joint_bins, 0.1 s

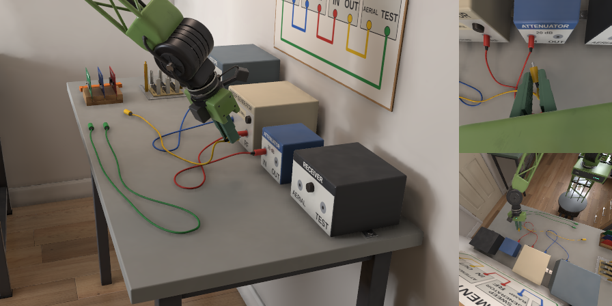R joints 13 52 78 37 32 -68, 1096 -164 892, 44 22 -87, 44 -90 0, 12. Torso joints 595. Base. Camera 884 -1241 1344, 17 90 -40, 98 -18 2

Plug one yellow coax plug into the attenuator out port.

127 131 125 119 121 148 1 128 128 128 128
